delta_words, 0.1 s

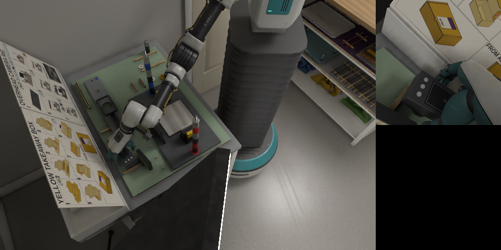R -275 1068 515, 0 100 0, -75 0 -66, 75, tips 15 2 125, 24 91 126, 6 91 125, -10 40 66, -21 39 59. Base. Camera 1948, -1 85 53, 100 1 0

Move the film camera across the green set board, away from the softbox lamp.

R away 1 tipaway 0 close 8t500504500i500496500m500495500r500500500l500500499 B500500500
